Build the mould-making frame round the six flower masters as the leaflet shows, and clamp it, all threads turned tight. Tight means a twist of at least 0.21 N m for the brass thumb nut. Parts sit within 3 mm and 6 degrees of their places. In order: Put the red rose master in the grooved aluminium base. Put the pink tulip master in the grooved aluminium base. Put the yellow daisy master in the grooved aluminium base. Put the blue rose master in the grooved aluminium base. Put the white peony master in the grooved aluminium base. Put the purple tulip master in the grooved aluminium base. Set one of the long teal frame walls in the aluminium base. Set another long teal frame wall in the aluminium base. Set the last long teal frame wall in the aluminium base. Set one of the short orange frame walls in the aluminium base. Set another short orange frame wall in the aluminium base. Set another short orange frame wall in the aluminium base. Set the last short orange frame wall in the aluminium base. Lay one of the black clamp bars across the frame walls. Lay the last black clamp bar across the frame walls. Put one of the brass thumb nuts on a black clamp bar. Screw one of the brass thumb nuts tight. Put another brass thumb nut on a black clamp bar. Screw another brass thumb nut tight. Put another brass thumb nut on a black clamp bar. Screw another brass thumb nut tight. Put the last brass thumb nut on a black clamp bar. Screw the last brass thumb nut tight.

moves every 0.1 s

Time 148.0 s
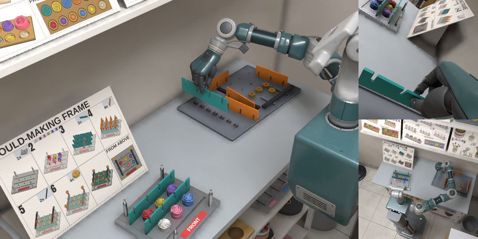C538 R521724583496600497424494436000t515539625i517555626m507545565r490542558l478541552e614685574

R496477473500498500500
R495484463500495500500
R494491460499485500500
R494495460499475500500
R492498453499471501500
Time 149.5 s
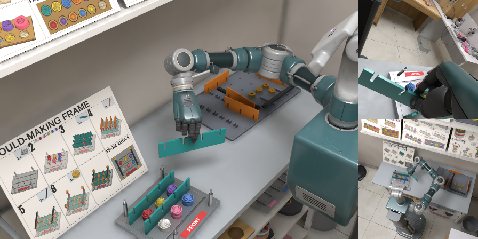C538 R508716504500600491527491404000t515539625i516555626m507545565r490542558l478541552e571684559

R491499437499474501500e454499462
R492500441499473501500e456496458
R492500446499472501500e458489454
R493502454499475500500
R495505461500480501500t502509497
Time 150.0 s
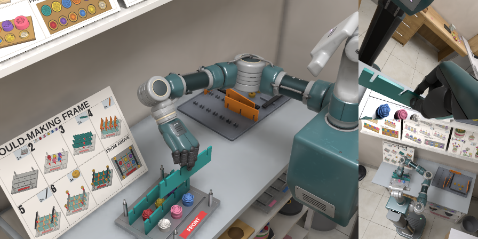C538 R504716475504599490568490428000t515539625i517555626m507545565r490542558l478541552e549681537

R496512466500489501500
R496518469500496501500
R498523480e492491488
R499524491
R500522499
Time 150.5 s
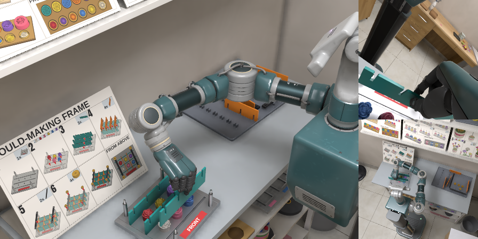C538 R501726463504599491575491435000t516539625i516555626m507545565r490542558l478541552e543681527

R501523500
R501523501
R501522500500500500500
R502521500
R501518499
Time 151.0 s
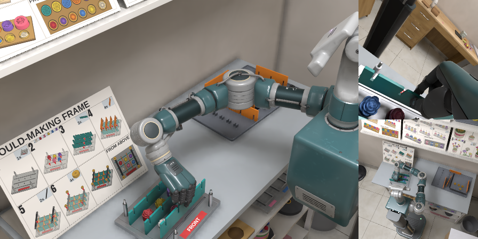C538 R502737463505599490575490435000t516539625i516555626m507545565r490542558l478541552e543688527

R501511499
R501503499
hold
hold
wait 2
R501500500
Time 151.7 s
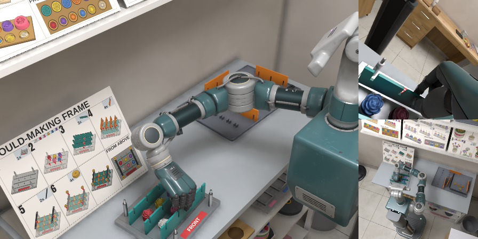C538 R502740463504599490575490435000t516539625i516555626m507545565r490542558l478541552e544690527

R502500501
hold
hold
hold
R501501498
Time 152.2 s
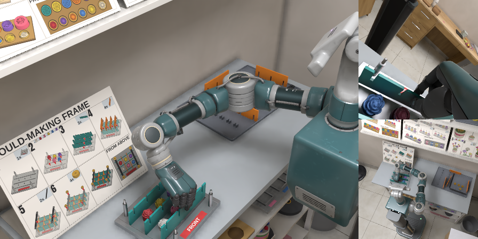C538 R502741463504599490575490435000t516539625i516555626m507545565r490542558l478541552e544690527

R501503498
R501504499
R501505499499500501500
R501504499
R501504500
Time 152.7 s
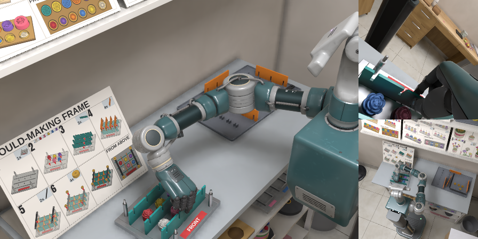C538 R502743463504599489575490435000t516539625i516555626m507545565r490542558l478541552e544692527

R501503500
R502503500
R502501501501500499500
R502502501
R501503500502500499500
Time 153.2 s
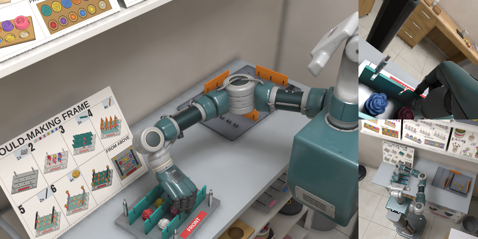C538 R502744464505599490575490435000t515539625i516555626m507545565r490542558l478541552e544692527

R501503498502500499500
R501502499502500499500
hold
hold
R500498499
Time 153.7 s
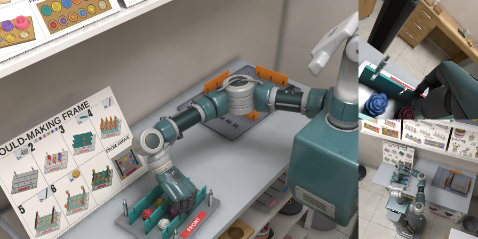C538 R502744463506600492575490435000t515540624i516555626m507545565r490542558l478541552e544692526

R500494499
R500494500498501503500
R500495500496501505500
R500497501497501504500
hold
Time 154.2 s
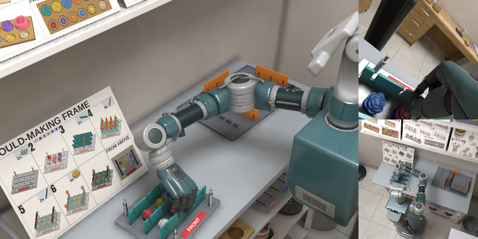C538 R502742464501599488575492434000t516539624i516555626m507545565r490542558l478541552e545692529

R501499499
hold
hold
R501501499500498499500
R501502499501497497500
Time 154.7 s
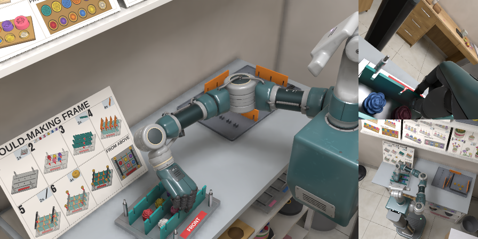C538 R502743463502599489576491435000t516539624i516555626m507545565r490542558l478541552e545692529

R501503498
R501503499501499498500
R502502500501500499500
R502502501502500499500
R501503500502500499500
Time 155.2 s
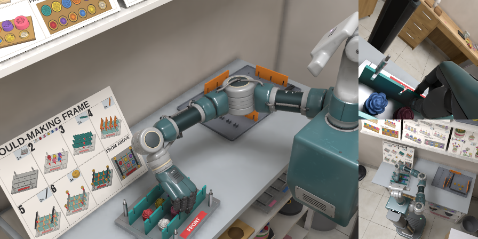C538 R502744464505599491576490436000t516539624i516555626m507545565r490542558l478541552e544693526

R500503499502500499500
R501502499
hold
R501501499
hold
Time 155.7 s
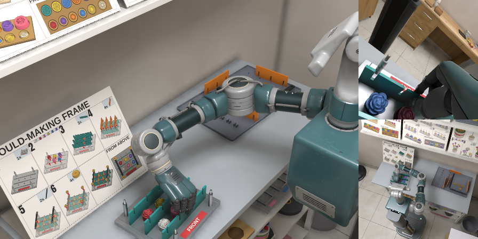C538 R502744463506600492576490436000t516540624i516555626m507545565r490542558l478541552e543693525

Rt501506498i501493498
Rt500502499i500498499
Rt500499500i500501500
Rt500499500
R501501499t500498500i500502500
Rt500498500i500502500
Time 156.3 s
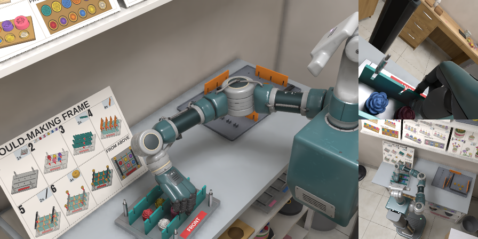C538 R502745463506600492576490436000t515537625i516557626m507545565r490542558l478541552e543693525

Rt500495500i499506500m500500501r500500501l500500501
Rm500500502r500499504l500500503
Ri499503500m500497505r500499505
Rt500497500m500498505r500500504l500500503
Rm500500503r500500502l501498503
